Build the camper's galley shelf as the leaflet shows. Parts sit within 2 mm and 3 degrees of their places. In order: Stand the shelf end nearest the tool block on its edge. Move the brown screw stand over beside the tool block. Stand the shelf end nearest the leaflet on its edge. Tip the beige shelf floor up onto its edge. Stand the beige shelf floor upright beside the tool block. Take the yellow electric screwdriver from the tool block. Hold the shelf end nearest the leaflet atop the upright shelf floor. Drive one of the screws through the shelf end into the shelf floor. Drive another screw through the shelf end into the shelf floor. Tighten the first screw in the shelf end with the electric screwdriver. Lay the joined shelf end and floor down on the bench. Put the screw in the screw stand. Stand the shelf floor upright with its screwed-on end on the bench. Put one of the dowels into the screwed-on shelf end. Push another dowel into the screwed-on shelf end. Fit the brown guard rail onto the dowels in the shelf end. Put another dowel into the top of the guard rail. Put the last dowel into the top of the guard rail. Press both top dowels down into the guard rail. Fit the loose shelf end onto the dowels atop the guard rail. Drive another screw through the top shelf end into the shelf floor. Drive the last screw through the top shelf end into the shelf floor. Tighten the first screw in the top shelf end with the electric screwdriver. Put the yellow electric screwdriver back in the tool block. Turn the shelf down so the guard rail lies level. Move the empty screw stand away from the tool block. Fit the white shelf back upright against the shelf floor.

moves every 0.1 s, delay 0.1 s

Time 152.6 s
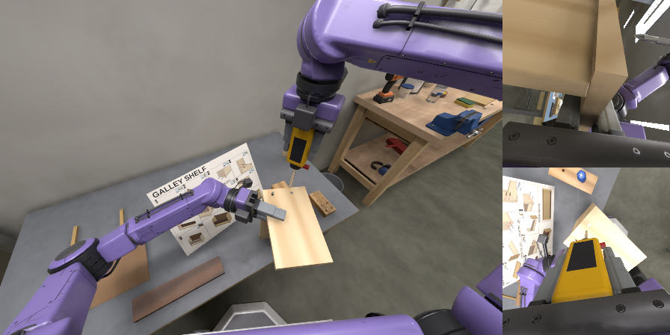C548 R528569323500600500585500448046e597523277 L525612305593500463500400500019e404617278

R472496497
R486498498
hold
hold
hold
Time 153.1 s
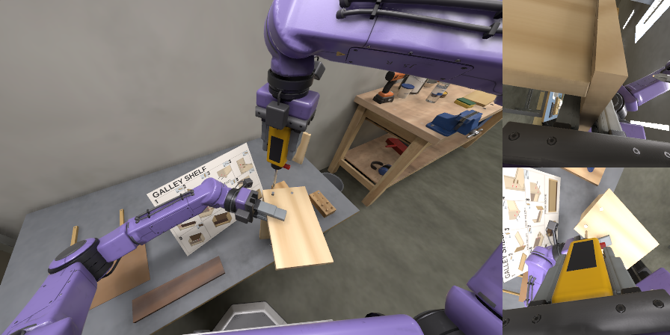C548 R518567322500600500586500448046e590520279 L525612304593500463500400500019e404616278

hold
hold
hold
R501500500
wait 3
R501505502
R501511502
R501515503
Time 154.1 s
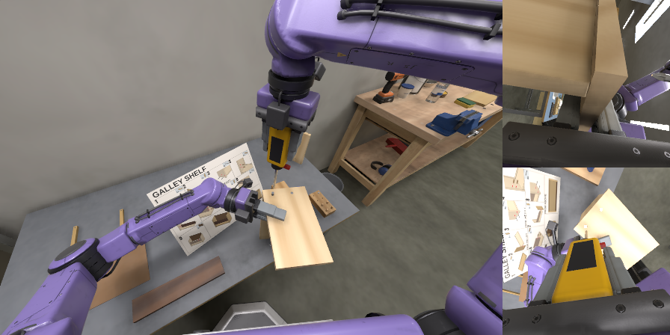C548 R518568322500600500586500448046e590521279 L525612304593500463500400500019e404617278

R501514502
R500511502
R500509501
R500508500
R500508500
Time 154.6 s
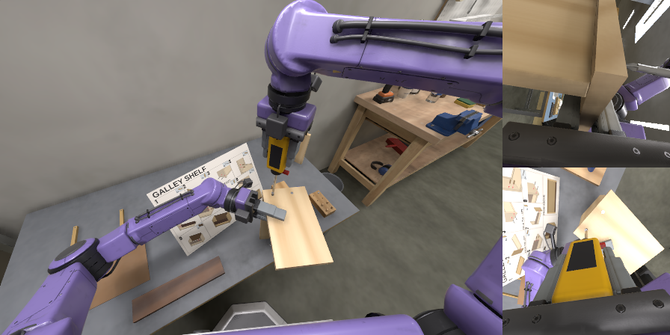C548 R518573322500600500586500448046e591522281 L525612304593500463500400500019e404616278

R501509500
R500509500
R500510501
hold
hold
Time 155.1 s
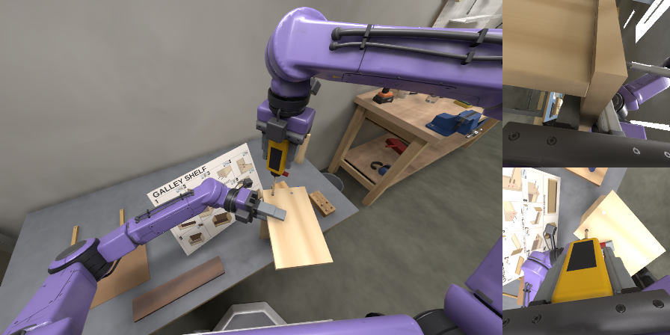C548 R518575323500600501586501449046e591523282 L525612305593500463500400500019e404617279

R501511502
hold
hold
R500511502499501499500
hold
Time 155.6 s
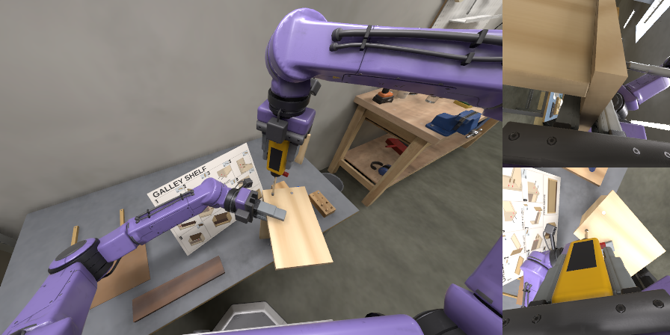C548 R518575323500600501586501449046e592523282 L525612305593500463500400500019e404617279

R500511502
hold
R501511502
hold
R501511502
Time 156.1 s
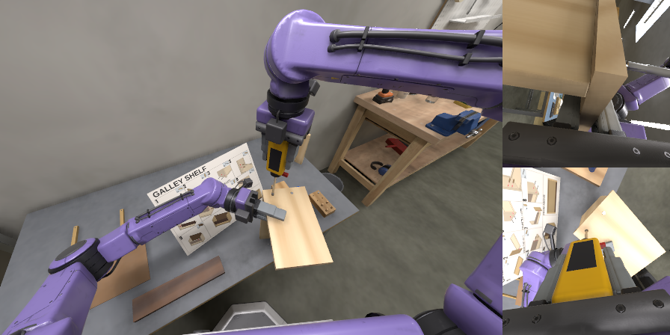C548 R518575323500600501586501449046e591523282 L525612305593500463500400500019e405617279

hold
R501511502
hold
R501511502
hold
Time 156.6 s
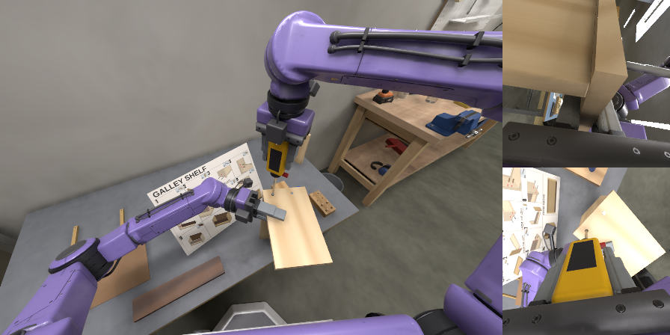C548 R518575323500600501586501450046e591523282 L525612305593500462500400499019e405617279

R501511502
hold
R501512503
hold
hold
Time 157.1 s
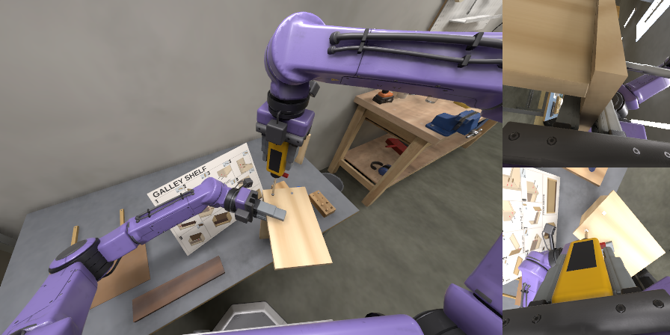C548 R518576322500600501586500450046e592523282 L525612305593500462500400499019e405617279

R501512502
hold
R501512502
hold
R501512503
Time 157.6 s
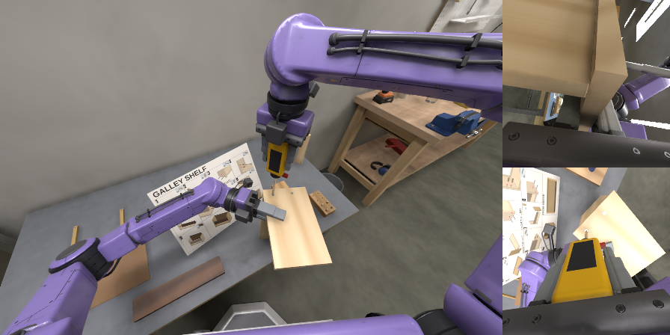C548 R518576322500600501586500450046e592523282 L525612305593500462500400499019e405617279

hold
R501512502
R501512502
R501512502
hold
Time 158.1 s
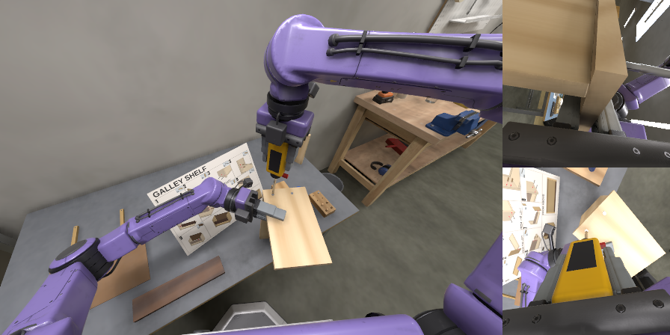C548 R518576322500600501586500450046e592523282 L525612305593500462500400499019e405617279

R501513503
hold
hold
hold
R501503502
R501493502
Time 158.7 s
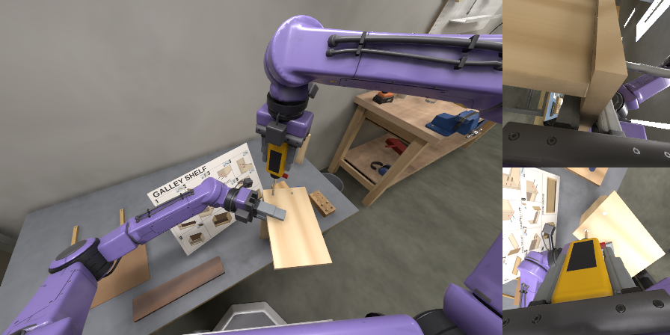C548 R518576323500600501587500450046e591523282 L525612305593500462500400499019e405617279

R501482502
R501475501
R500478499
hold
hold
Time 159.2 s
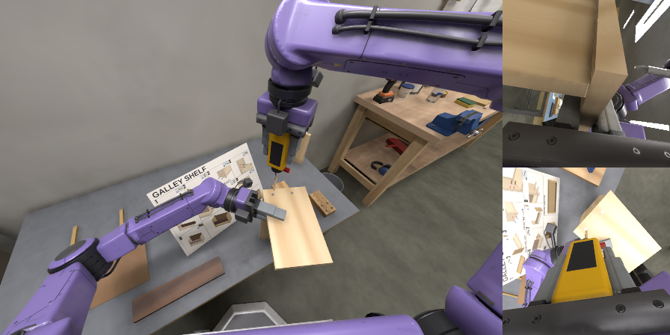C548 R518570322501600500586500448046e590521279 L525612304593500463500400500019e404616278

hold
hold
hold
R511488502500497500500
R523478504500494500500e514504495
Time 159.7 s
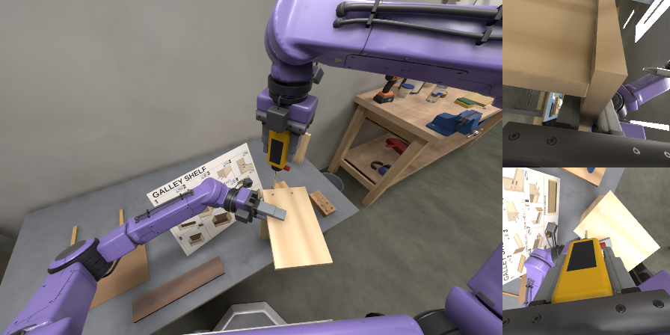C548 R518569322501600500586500448046e590521279 L525612304593500463500400500019e404616278

R540478508500489500500
R553488510500485500500 L500500501
R561497512500482500500 L500491501
R564501512500481500500 L500482501
R564502511500481500500 L500472500
